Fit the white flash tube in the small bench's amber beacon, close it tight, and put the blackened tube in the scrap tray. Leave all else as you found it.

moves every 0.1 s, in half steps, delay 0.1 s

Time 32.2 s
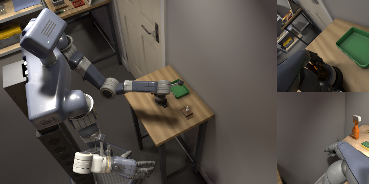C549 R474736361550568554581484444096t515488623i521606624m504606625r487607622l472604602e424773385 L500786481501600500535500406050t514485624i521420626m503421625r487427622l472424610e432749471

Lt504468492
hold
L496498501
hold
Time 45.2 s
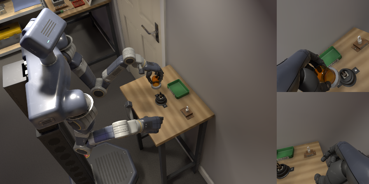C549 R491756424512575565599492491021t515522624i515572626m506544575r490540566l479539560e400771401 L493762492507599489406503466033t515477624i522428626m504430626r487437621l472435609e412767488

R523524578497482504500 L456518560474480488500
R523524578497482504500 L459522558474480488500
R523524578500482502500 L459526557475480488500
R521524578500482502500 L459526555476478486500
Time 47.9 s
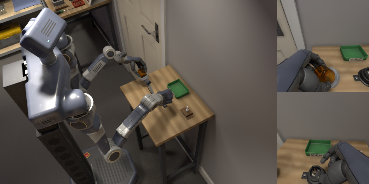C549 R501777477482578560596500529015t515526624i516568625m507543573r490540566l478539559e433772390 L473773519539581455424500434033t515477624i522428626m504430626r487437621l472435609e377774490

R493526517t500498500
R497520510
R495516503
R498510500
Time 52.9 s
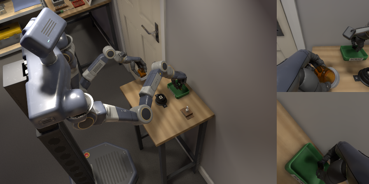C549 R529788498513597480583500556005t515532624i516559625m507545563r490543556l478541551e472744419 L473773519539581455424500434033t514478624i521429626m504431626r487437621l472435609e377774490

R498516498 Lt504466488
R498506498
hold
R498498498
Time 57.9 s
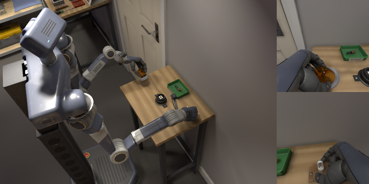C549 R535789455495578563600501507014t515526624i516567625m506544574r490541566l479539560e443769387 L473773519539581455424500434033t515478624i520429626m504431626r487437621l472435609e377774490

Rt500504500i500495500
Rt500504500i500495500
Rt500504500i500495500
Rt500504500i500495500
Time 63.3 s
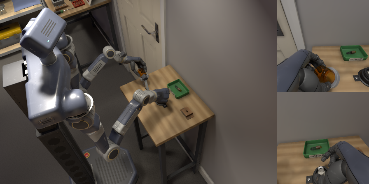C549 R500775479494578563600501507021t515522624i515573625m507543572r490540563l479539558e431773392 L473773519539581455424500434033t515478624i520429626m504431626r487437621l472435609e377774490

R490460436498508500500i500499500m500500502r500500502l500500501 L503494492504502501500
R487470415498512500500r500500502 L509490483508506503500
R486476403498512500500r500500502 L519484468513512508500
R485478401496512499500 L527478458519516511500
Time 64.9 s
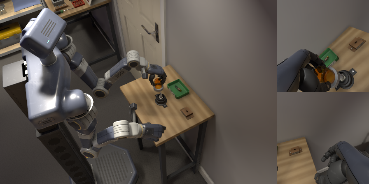C549 R492756408514582556597500476020t515523624i515572625m507543574r490540566l478539559e410773397 L499763483500600499403500474033t515478624i520429626m504431626r487437621l472435609e416764484

L506536487502504500500
L500542498
L498544502
L498540502
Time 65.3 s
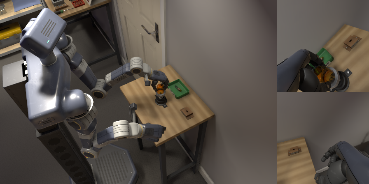C549 R492755409514582556597499476020t515523624i515572625m507543574r490540566l478539559e410773397 L500771481500600500403500476033t515478624i520429626m504431626r487437621l472435609e413766485

R498500500 L498528500
L498516500
L498506500
hold
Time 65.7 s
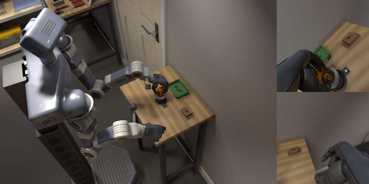C549 R492756409514582556597499476020t515523624i515572625m507543574r490540566l478539559e410773397 L500777481500600500403500476033t515478624i520429626m504431626r487437621l472435609e409768486

hold
hold
hold
L495498503
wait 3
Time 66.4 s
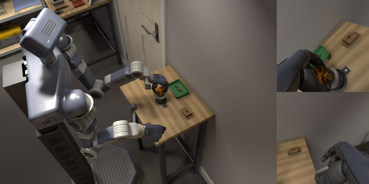C549 R492756409514582556597499476020t515523624i515572625m507543574r490540566l478539559e410773397 L500777481500600500403500476033t515478624i520429626m504431626r487437621l472435609e409768486

L498502500500492498500t504467489i500523493m500512496
L500506498499482496500
L498508498499474496500
L498506500500468498500
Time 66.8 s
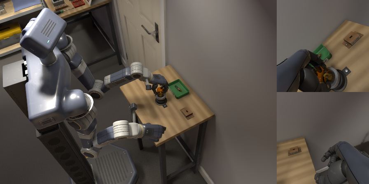C549 R492756409514582556597499476020t515523624i515572625m507543574r490540566l478539559e410773397 L500778481502600499405501469033t515478624i521429626m503431626r487437621l472435609e409768485

L498504502500464500500
L498500500500462500500
L496500499500464498500
L496500499500464498500t504468490i499522493m501511496
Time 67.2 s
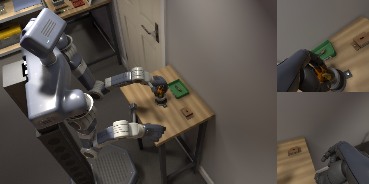C549 R492756409514582556597499476020t515523624i515572625m507543574r490540566l478539559e410773397 L500779481502600500416502445033t515478624i522429626m503431626r487437621l472435609e410767483

L498498498500464500500
L500498498500464500500
L500498498500464500500m500511496
L502498500500464500500
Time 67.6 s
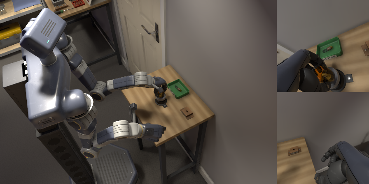C549 R492756409514582556597499476020t515523624i515572625m507543574r490540566l478539559e410773397 L500779481503600501434502425033t515478624i522429626m504431626r487437621l472435609e413765480

L502498502500464500500
L500498502500464500500
L497498504500462500500
L497498504500462500500
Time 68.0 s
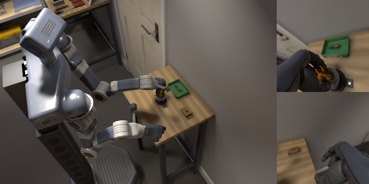C549 R492756408514582556597499476020t515523624i515572625m507543574r490540566l478539559e410773397 L500779481502600501457502410033t514478624i522429626m503431625r487437621l472435609e418761476

L497500504500464500500
L496500501500464498500
L498502500500464498500t506468489
L498504500500466500500
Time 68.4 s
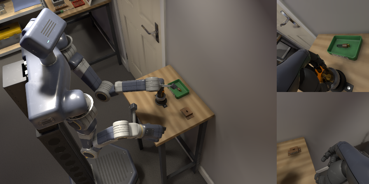C549 R492756408514582556597499476020t515523624i515572625m507543574r490540566l478539559e410773397 L500779481503600502488502401033t514478624i522429626m503431625r487437621l472435609e425756472

L498506502500472500500
L498506502500480500500t505466488i498522493
L498504502500490500500
L498502502500496500500
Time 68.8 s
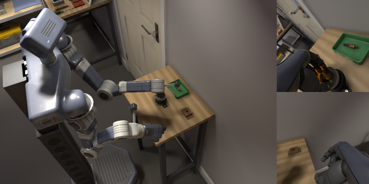C549 R492756408514582556597499476020t515523624i515572625m507543574r490540566l478539559e410773397 L500780481502600503506502400033t516478624i522429626m503432625r487437621l472435609e427753470

Lt504465487i499524492m501511496
hold
Lt503473492i500518495m501508497
Lt501491498i500506499m500503499
Lt500501500i500499500m500499500r500499500l500499500
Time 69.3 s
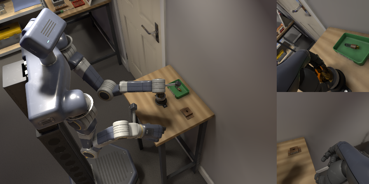C549 R492756408514582556597499476020t515523624i515572625m507543574r490540566l478539559e410773397 L500780481502600502508502400033t516478624i521429626m503431625r487437621l472435609e428753470

L500502502t500502500i499498500m500498500r500497500l500497500
Lt500503500i500497500m500497500r500496500l500496500
L498498502t501503500i500496500m500496500r500495500l500495500
L498496502t500510500i500489500m500488500r500488500l500483500
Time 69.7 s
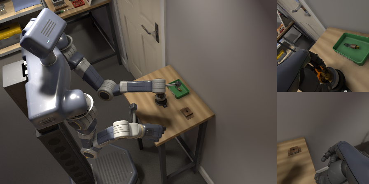C549 R492756408514582556597499476020t515523624i515572625m507543574r490540566l478539559e410773397 L500781481502600503508502400040t515481624i521426626m503428625r487434621l472432609e428752470

L498496502498496500500t500515500i500484500m500483500r500481501l499481501
L496500501498488500500t499512500i500489500m501486500l501485500
L496508501498478502500r500487500
L498512502498472502500l501496499
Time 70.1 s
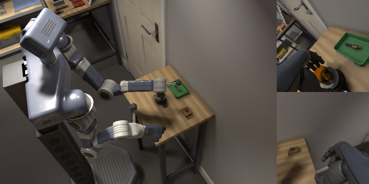C549 R492756408514582556597499476020t515523624i515572625m507543574r490540566l478539559e410773397 L500781481501600501517501401070t515496624i521411626m504411626r487414622l473411609e430751469

L498516502498468502500
L496518499498468500500t500499500
L496514499500476500500t500499500
L498508502500484500500
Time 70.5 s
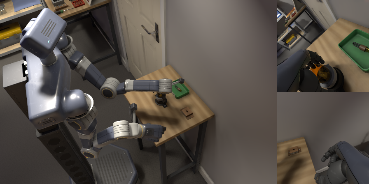C549 R492756408514582556597499476020t515523624i515572625m507543574r490540566l478539559e410773397 L500785481500600501536500407070t515496624i521411626m504411626r487410622l473410609e433747468

hold
L498500502
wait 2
Lt500495500i500502500m500504500r500504500l500503500
Lt500487500i500510500m500512500r500511500l500511500
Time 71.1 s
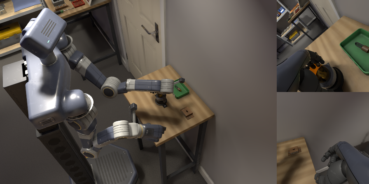C549 R492756408514582556597499476020t515523624i515572625m507543574r490540566l478539559e410773397 L500786481500600501541501409070t515496624i521411626m504411626r487410622l473410609e434745468

Lm500512500r500511500
Lt500490500i500510500m500510500r500510500l499507499
Lt500501500i500500499m500501500
L498498502500506500500t501485499i500507499m500504499l500502500
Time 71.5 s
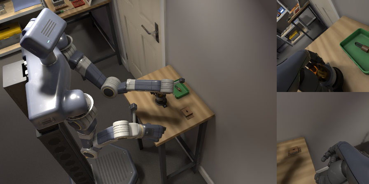C549 R492756408514582556597499476020t515523624i515572625m507543574r490540566l478539559e410773397 L500786481500600501541501409053t515488625i521420626m504421626r487423622l473422609e434745468

L498500502500546500500t503469493i500515497m500508497l500501500
L498500502500588500500t504457487i499522496m500512497
L498500502500606500500m501512497
L497500504500610500500t503458486i499525495m501515496r500503500l500503500
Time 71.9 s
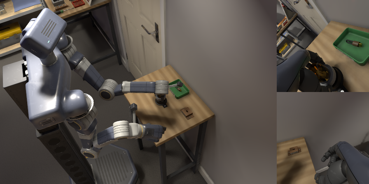C549 R492756408514582556597499476020t515523624i515572625m507543574r490540566l478539559e410773397 L500786481500600500508500400050t515485624i521420625m503421625r487425622l472423609e427753470

L499500504500612500500
L499500504500612500500t502461488i500524496
L499500504500610500500t502465490i500522496m501513497
L500500502500610500500t501468492i500519497m501512498
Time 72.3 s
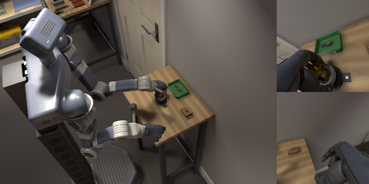C549 R492756408514582556597499476020t515523624i515572625m507543574r490540566l478539559e410773397 L500786481500600500432500427049t516485625i521420625m503421625r487427622l472426609e412766481

L500500502500612500500t500472493i500517497m501511497
L498500502498612500500t500475495i500516498m501511498
L498500502498610500500t500476495i499515498m501510498
L498500502500610500500e535488520
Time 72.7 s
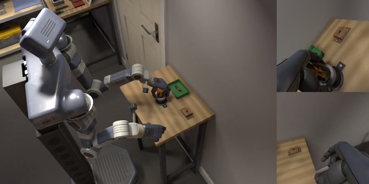C549 R492756409514582556597499476020t515523624i515572625m507543574r490540566l478539559e410773397 L500786481500600501400500501050t515485624i522420625m504421626r487428622l472426609e405770489

L498500502500610500500t500474495i499516498
L498500500498610502500t501469492i499519497m500512497
L498500500500612502500t501465490i500521496m500513497
L498500502500612502500t502463490i500522496
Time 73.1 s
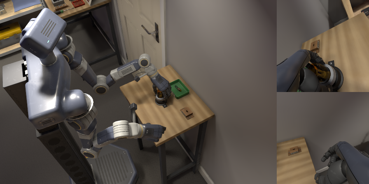C549 R492756409514582556597499476020t515523624i515572625m507543574r490540566l478539559e410773397 L500786481500600501441500581050t515485624i521420625m504421625r487428622l472426609e420763496

L498500500500610502500t502463489m501513497
L498498500500610500500t502464490
L498498500500610500500t502465490i499520496
L496498499500602500500t502467491
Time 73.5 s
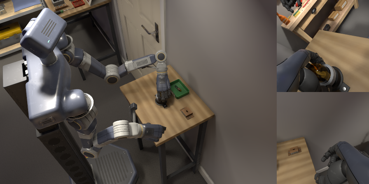C549 R492756409514582556597499476020t515523624i515572625m507543574r490540566l478539559e410773397 L500786482500600500511500599050t514485624i522420625m504421625r487428622l472426609e433752501

L496498501500564500500t502469492i499519497m501512497
Lt502470493i499518497
Lt502471493i499517497
Lt502472493
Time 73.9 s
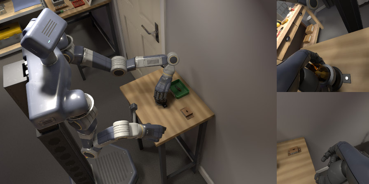C549 R492756408514582556597499476020t515523624i515572625m507543574r490540566l478539559e410773397 L500786481500600500556500583050t514485624i521420625m504421625r487428622l472426609e443739501

Lt501478496i499513498m500509498
Lt501493500i500504500m500503500
Lt500501500i500499500m500499500r500499500l500499500
Lt500502500i500498500m500498500r500497500l500497500
L498500502500494498500t500502500i500497500m500497500r500496500l500496500
L498500500500454498500t500503500i500496500m500496500r500495500l500495500
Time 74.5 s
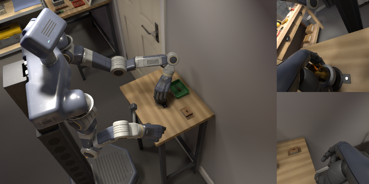C549 R492756408514582556597499476020t515523624i515572625m507543574r490540566l478539559e410773397 L500786482500600500556500583054t514488625i521418625m504419626r487426622l472425609e443739501

L498500500500412500500t501508500i500492500m501492500r500487500l500487500
L496500501500392500500t501506500i500495500m500495500
L496498501500390500500t501503500i500499500
L498498500500390500500e418566467
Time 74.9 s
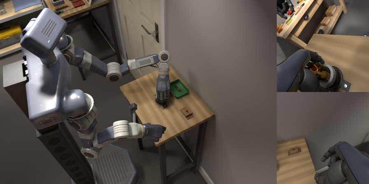C549 R492756409514582556597499476020t515523624i515572625m507543574r490540566l478539559e410773397 L500786482500600501494499600068t515495625i521411625m504412626r487413622l472411609e428757500

L498498498500390498500
L498498500500390498500t500499500
L498498500500390500500
L498498500500390500500
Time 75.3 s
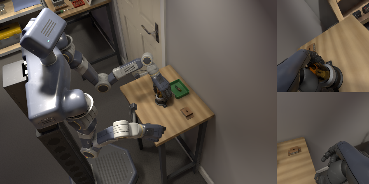C549 R492756408514582556597499476020t515523624i515572625m507543574r490540566l478539559e410773397 L500786482500600501429499571067t515494625i521412625m504412626r487412622l472411609e414766494

L498498498500390498500
L500498498500390498500
L500498498500390500500
L500498498500390500500
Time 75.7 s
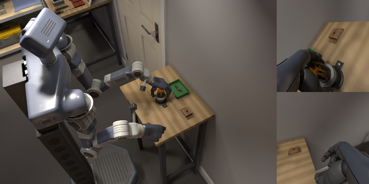C549 R492756409514582556597499476020t515523624i515572625m507543574r490540566l478539559e410773397 L500786482500600500401500485067t515494625i521412625m504412626r487412622l472411609e405769487

L500498498500388500500
L498498498502388500500
L498498498502388500500
L498498498500388500500
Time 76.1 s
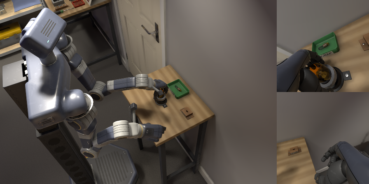C549 R492756409514582556597499476020t515523624i515572625m507543574r490540566l478539559e410773397 L500786482501600500437500423067t515494625i521412625m504412626r487412622l472411609e412766480

L498498500500392502500
L498498500500406502500
L496496499500422500500
L496496501500442500500
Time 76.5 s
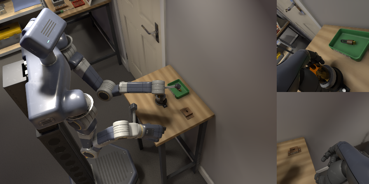C549 R492756408514582556597499476020t515523624i515572625m507543574r490540566l478539559e410773397 L500786481500600500517500402067t515494625i521412625m504412626r487412622l472411609e430750469

L498498502500462500500
L498498500500482500500
L496498501500494500500
hold
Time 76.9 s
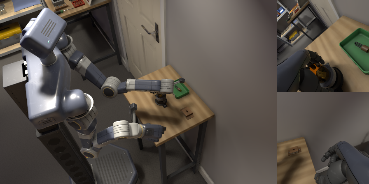C549 R492756408514582556597499476020t515523624i515572625m507543574r490540566l478539559e410773397 L500786481500600500541500409067t515494625i521412625m504412626r487412622l472411609e434745468

L498500502
Lt500496500i500504500m500504500r500504500l500502500
Lt500489500i500512500m500512500r500511500l500510500
Lt500489500m500512500r500511500
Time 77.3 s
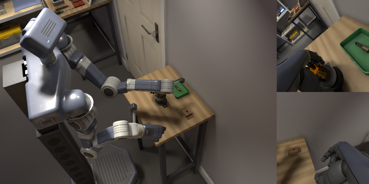C549 R492756408514582556597499476020t515523624i515572625m507543574r490540566l478539559e410773397 L500786481500600500541500409062t515492625i521415626m504414626r487414622l473414610e434745468

Lt500498500i500501500m500501499r500505500l500504499
L498498502500508500500t501483498i500507499m501500499
L498500502500546500500t503467492i499515497m501505497
L498500502500588500500t503459488i499521496m501509498
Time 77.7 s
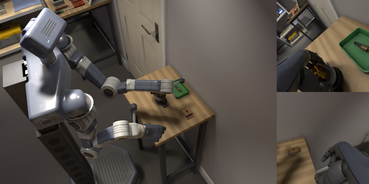C549 R492756408514582556597499476020t515523624i515572625m507543574r490540566l478539559e410773397 L500786481500600500528500404051t515486624i521420625m504420625r487422622l473420610e431749469

L497498504500608500500m500510498
R495498503500500500500 L497498506500610500500t503459487i500526495m500515498r500505500l500504500e421570541
L497498506500610500500m501515497
L497500504500612500500i499525495m501514497
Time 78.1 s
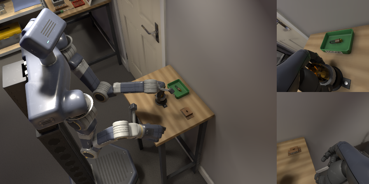C549 R492756408514582556597500476020t515523624i515572625m507543574r490540566l478539559e410773397 L500786481500600500458500409050t516485625i522420625m503421625r487424622l473422610e419761475

L497500504500612498500t502462488i499522495m501512497
L497500504500612498500t502466490i499520496m500511497
L497500504500610500500t501469492i499519497m501510498
L500500502498610500500t501471493i499518497
